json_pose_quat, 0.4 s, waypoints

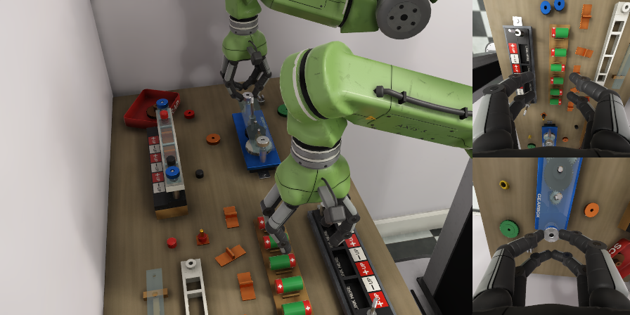R 427 -313 89, 0 0 -100, 99 15 0, 18, tips 18 -16 146, 18 18 146, -18 6 142, -18 -6 142. L 427 165 150, 0 0 -100, 100 0 0, 55, tips 18 36 146, 18 -36 146, -18 -36 147, -18 36 146. Base. Camera 587 585 683, -11 -74 -66, -98 17 -3
{"right": {"position": [0.427, -0.313, 0.089], "rotation": [0.000, 0.650, 0.760, 0.002], "gripper": 0.018, "thumb": [0.018, -0.016, 0.146], "index": [0.018, 0.018, 0.146], "middle": [-0.018, 0.006, 0.142], "ring": [-0.018, -0.006, 0.142]}, "left": {"position": [0.427, 0.165, 0.150], "rotation": [0.002, -0.708, -0.707, 0.000], "gripper": 0.055, "thumb": [0.018, 0.036, 0.146], "index": [0.018, -0.036, 0.146], "middle": [-0.018, -0.036, 0.147], "ring": [-0.018, 0.036, 0.146]}, "base": [0.000, 0.000, 0.000]}

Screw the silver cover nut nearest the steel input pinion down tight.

{"right": {"position": [0.413, -0.309, 0.089], "rotation": [0.001, 0.901, 0.433, 0.001], "gripper": 0.003, "thumb": [0.018, -0.006, 0.142], "index": [0.018, 0.002, 0.139], "middle": [-0.018, 0.002, 0.140], "ring": [-0.018, -0.003, 0.140]}, "left": {"position": [0.426, 0.165, 0.150], "rotation": [0.001, -0.708, -0.707, 0.000], "gripper": 0.056, "thumb": [0.018, 0.035, 0.146]}}
